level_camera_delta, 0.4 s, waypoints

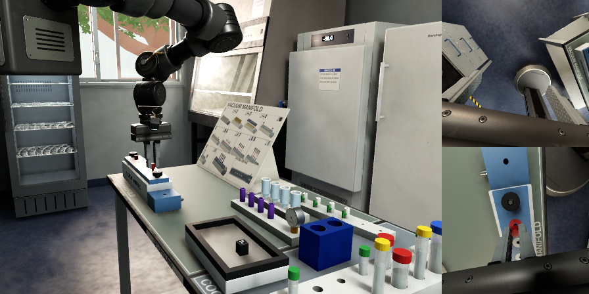R -206 255 1018, 0 100 0, -85 0 -53, 13. L -722 -90 1264, 0 100 0, 96 0 -29, 110. Base. Camera 362, 0 20 98, 100 0 0

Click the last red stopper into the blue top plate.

R499503500500500500495 L500500500 B500500500
